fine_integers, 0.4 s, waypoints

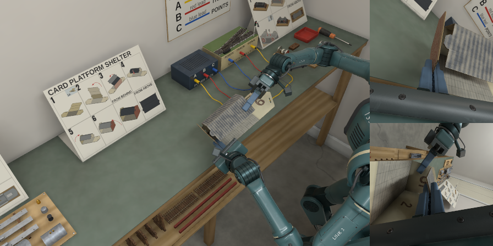R 492 61 1066, 25 86 -45, -27 51 82, 1. L 542 176 966, 73 -60 -33, -38 -76 52, 1. Base. Camera 245 936 1894, 34 -61 -71, -88 -47 -2
49181,6091,106623,-1535,23977,13946,146,54223,17551,96649,21197,-1030,12024,128,0,0,0

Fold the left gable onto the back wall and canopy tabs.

49227,6148,106622,-1549,23926,13955,269,54131,17234,96882,21569,-1669,12514,325,-2,6,0
